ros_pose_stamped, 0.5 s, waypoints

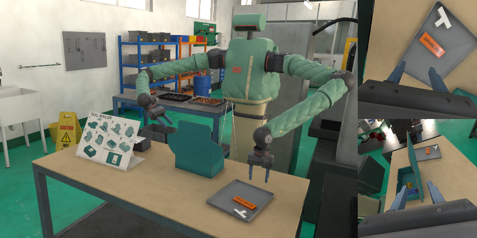R 765 -229 267, 1 83 -56, 100 -4 -4, 50. L 854 331 124, 0 1 -100, 19 -98 0, 60. Base. Camera 2020 574 745, -83 -48 -29, -51 86 2
right_pose: {position: {x: 0.7652, y: -0.2290, z: 0.2673}, orientation: {x: -0.644, y: -0.606, z: -0.326, w: 0.335}}
right_gripper: {position: 0.0500}
left_pose: {position: {x: 0.8538, y: 0.3312, z: 0.1241}, orientation: {x: -0.996, y: -0.094, z: -0.002, w: 0.003}}
left_gripper: {position: 0.0602}
base: {forward: 0.0000, left: 0.0000, turn_left: 0.000}

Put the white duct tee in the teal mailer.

right_pose: {position: {x: 0.7651, y: -0.2294, z: 0.2666}, orientation: {x: -0.644, y: -0.606, z: -0.327, w: 0.335}}
left_pose: {position: {x: 0.9722, y: 0.3172, z: 0.1168}, orientation: {x: -0.981, y: 0.196, z: -0.005, w: 0.002}}
